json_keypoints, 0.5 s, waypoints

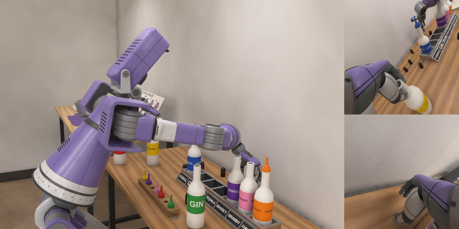R 675 -142 99, 0 1 -100, 64 -77 0, 52, tips 15 13 124, 24 80 125, 6 80 125, -10 40 66. L 415 424 230, 0 0 -100, -87 49 0, 20, tips 15 -30 124, 24 -64 126, 6 -65 125, -10 -43 55. Base. Camera -257 -1222 703, 42 88 -22, 90 -43 2
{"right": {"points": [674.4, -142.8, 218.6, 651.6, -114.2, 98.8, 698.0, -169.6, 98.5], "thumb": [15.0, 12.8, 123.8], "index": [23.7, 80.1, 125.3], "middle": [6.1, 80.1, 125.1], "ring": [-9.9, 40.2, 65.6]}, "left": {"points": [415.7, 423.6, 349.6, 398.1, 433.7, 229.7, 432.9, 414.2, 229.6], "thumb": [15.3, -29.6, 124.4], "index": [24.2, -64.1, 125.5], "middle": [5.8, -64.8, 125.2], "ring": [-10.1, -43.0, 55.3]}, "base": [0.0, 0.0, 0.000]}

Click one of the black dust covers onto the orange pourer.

{"right": {"points": [647.3, -169.0, 209.1, 635.5, -134.1, 89.3, 659.5, -202.3, 88.9], "thumb": [15.1, 12.6, 124.0], "index": [23.7, 80.3, 125.1], "middle": [6.0, 80.2, 125.1], "ring": [-9.9, 40.2, 65.7]}, "left": {"points": [415.7, 423.5, 349.1, 404.5, 429.9, 229.2, 426.3, 417.7, 229.1], "thumb": [17.1, -43.8, 120.3], "index": [22.9, -56.0, 123.3], "middle": [5.7, -58.7, 123.1], "ring": [-10.1, -42.8, 55.6]}}
